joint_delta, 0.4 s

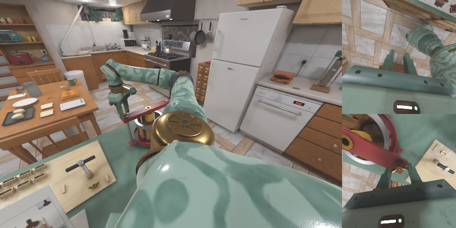R joints 102 96 -91 95 -131 121 -36, 326 -585 250, -2 1 -100, 10 99 1, 44. L joints 122 59 -96 119 153 -122 61, 376 263 350, -1 0 -100, -66 -75 0, 26. Torso joints 396. Base. Head -86 35. Camera 53 -88 601, 6 -82 -57, -100 -7 0

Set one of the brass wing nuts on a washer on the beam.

R499500500500501498592490 L500500500499500500500500 B500500500
